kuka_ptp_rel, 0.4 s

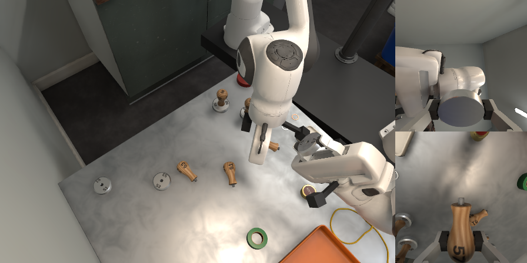R joints 1 17 42 128 -20 32 -61, 472 36 125, 10 11 -99, 87 47 14, 33. L joints -4 8 6 152 111 109 110, 471 143 255, 20 -88 44, -9 43 90, 57. Camera 822 163 796, -33 -34 -88, -71 70 0

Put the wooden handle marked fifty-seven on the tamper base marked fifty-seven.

R: PTP_REL {A1 -0.25, A2 -13.47, A3 0.66, A4 0.64, A5 0.49, A6 3.39, A7 2.86}
R: GRIP(0.0)
L: GRIP(46.6)
